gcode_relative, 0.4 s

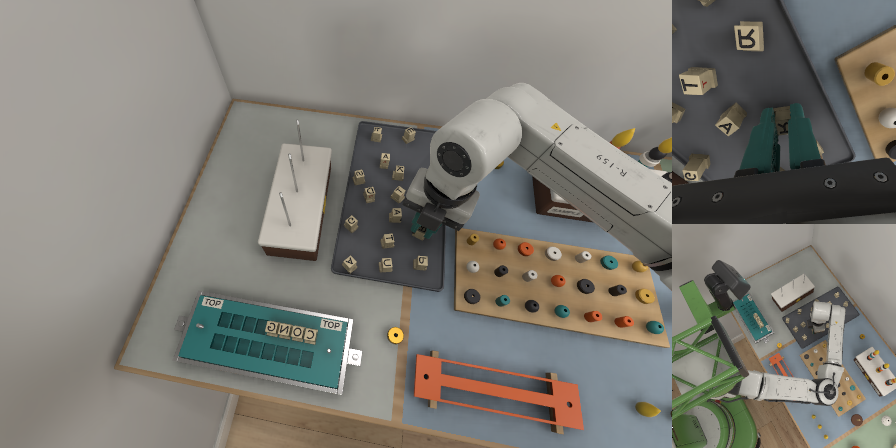R 772 97 835, 0 0 -100, -31 -95 0, 15. Base. Head 11 64. Camera 503 207 1350, 43 8 -90, 19 -98 0

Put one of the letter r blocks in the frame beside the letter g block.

G91 G1 X-19.4 Y22.0 Z58.4 A0.0 B-0.1 C10.8 S7.9
